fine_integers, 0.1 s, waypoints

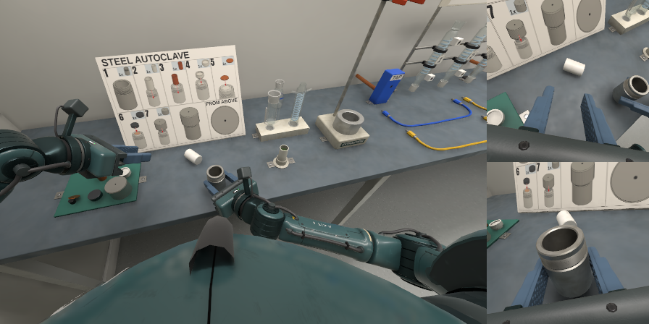R 432 31 43, 80 52 -30, 54 -84 0, 49. L 452 208 151, 60 -45 -66, -60 -80 1, 36. Base. Head -7 49. Camera 106 -9 493, 65 -7 -76, -11 -99 0
43163,3107,4345,-22049,-6492,-16112,4937,45246,20789,15094,25094,-8358,11264,3598,0,0,0,-1145,8626

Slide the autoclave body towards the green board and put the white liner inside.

43146,3088,4466,-22029,-6466,-16173,3939,46068,20587,15013,25371,-7836,10969,4522,8,21,-1,-1131,8534
